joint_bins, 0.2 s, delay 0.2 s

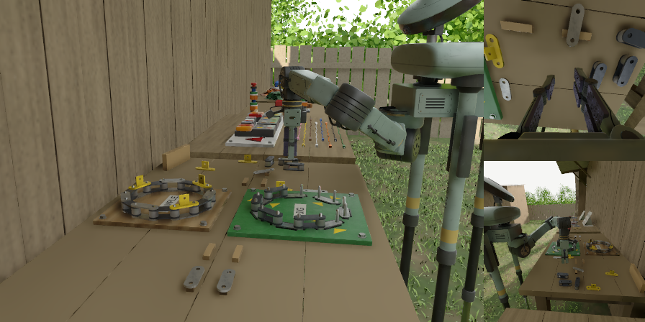R joints -54 111 66 126 59 96 -76, 548 -92 84, 0 0 -100, -4 -100 0, 34. Torso joints 576. Base. Camera 705 1310 412, 0 -97 -25, -100 0 0

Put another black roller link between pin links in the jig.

145 121 133 129 136 128 124 72 129 128 128 128
